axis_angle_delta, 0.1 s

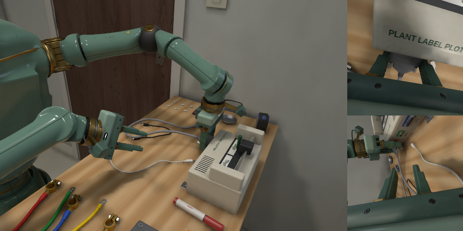R 516 218 912, 40 80 -44, 8 -51 -86, 30. L 610 428 844, -2 0 -100, 15 -99 0, 54. Camera 901 -163 1301, -51 70 -49, 79 61 5

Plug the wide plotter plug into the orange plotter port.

right position: 0.2 0.0 -0.1; rotation: -0.19 0.96 0.19 0.1
left position: 0.5 0.0 0.0; rotation: 0.01 -0.80 0.61 1.4; gripper: 4.4
